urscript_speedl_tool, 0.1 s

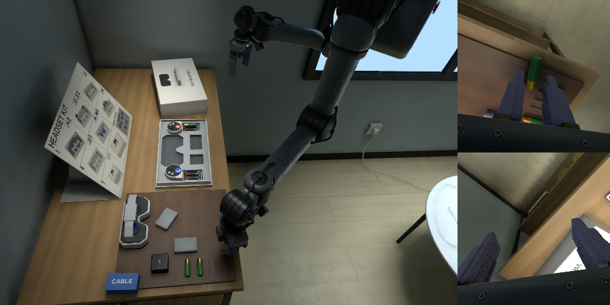R 98 682 1117, 0 100 0, -56 0 -83, 94. L 72 829 396, 0 100 0, 31 0 -95, 26. Base. Camera 882, 6 73 68, 100 -8 0

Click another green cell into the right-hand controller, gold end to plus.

speedl(in_tool([0.000, 0.000, 0.000, 0.00, 0.00, 0.00]), a=5) # right
rq_move(0) # right
speedl(in_tool([-0.002, 0.002, 0.043, 0.00, 0.00, 0.00]), a=5) # left
rq_move(184) # left
set_base([0.000, 0.000, 0.00])
